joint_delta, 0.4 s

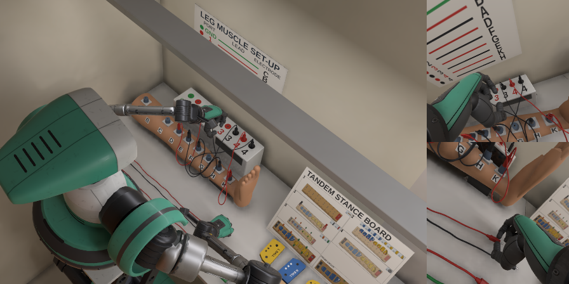R joints 57 55 -116 118 -3 -57 107, 324 -160 841, 0 5 -100, 100 1 0, 1, tips 18 34 106, 19 56 108, 6 44 68, -10 40 61, -22 40 55. L joints 44 31 -54 108 20 -78 70, 522 48 1070, 13 -23 -97, -98 -15 -10, 12, tips 18 -28 107, 17 -66 107, 7 -43 74, -10 -40 66, -21 -39 59. Torso joints 417. Base. Camera -258 -614 2420, 44 38 -81, 71 -70 6

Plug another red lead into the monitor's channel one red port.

R558598526587538637535499t500506498i501493497m500501496r500502495l501501497 L443618540649615618415501t500500500i500500500m500499500r500500500l500500500 B500500500
